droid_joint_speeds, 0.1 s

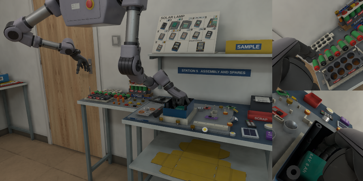R joints -16 -2 84 -46 -71 108, 295 -370 53, 7 -6 -100, -1 -100 6, 55, tips 15 12 124, 24 82 126, 5 82 126, -12 43 56, -28 40 51. L joints -53 51 136 0 -46 51, 274 360 248, 0 0 -100, -100 0 0, 96, tips 15 12 123, 26 -105 124, 5 -106 125, -16 -106 122, -40 -102 103. Torso joints 639. Base. Camera -865 -692 451, 86 46 -23, 47 -88 -3

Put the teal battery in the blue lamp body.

[0.00, 0.00, 0.00, 0.00, 0.00, 0.00, 0.36, 0.001, -0.015, 0.000, 0.000, 0.016, 0.000, 0.000, 0.016, 0.000, 0.000, 0.000, 0.000, 0.000, 0.000, 0.000, 0.00, 0.00, 0.00, 0.00, 0.00, 0.00, 0.00, 0.000, 0.000, 0.000, 0.000, 0.000, 0.000, 0.000, 0.000, 0.000, 0.000, 0.000, 0.000, 0.000, 0.000, 0.000, 0.000, 0.000, 0.000, 0.00]
